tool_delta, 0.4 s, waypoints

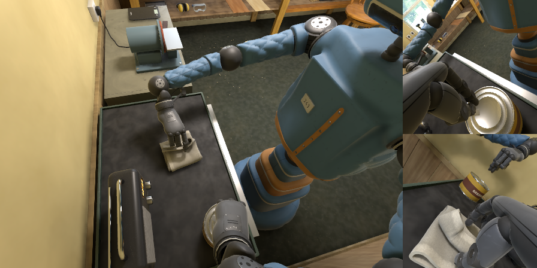R -57 631 357, 7 94 -32, 41 -32 -85, 33, tips 17 12 124, 27 80 125, 6 44 75, -13 40 67. L 92 513 67, 0 100 -1, -10 0 -99, 0, tips 13 -42 122, 24 -50 125, 6 -44 69, -13 -41 61. Camera 670, 4 84 54, 100 -4 0

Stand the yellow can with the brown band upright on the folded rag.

R521401396520490522500t500500500i500500500m500500500r500500500 L500500500t502498499i500501500m500500501r500500500
